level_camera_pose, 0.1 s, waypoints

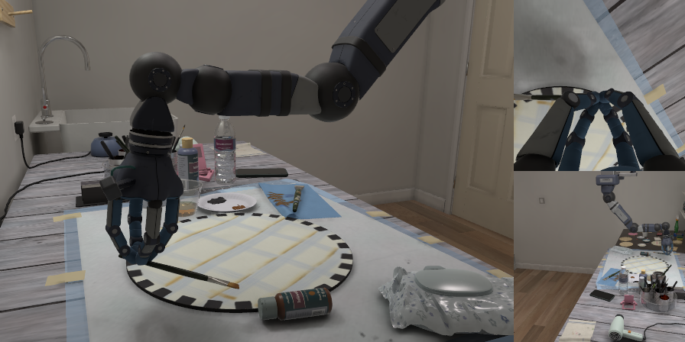R -170 275 604, -14 99 -6, -50 -2 86, 1, tips 0 -8 146, 9 0 146, -1 8 146, -10 0 146. Base. Camera 1117, 0 24 97, 100 0 0
R458569401486599494450498586001t500500500i500500500m500500500r500500500 B500500500

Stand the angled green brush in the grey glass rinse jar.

R456560406465593488454494588000t500509495i486500492m501485491r515500491
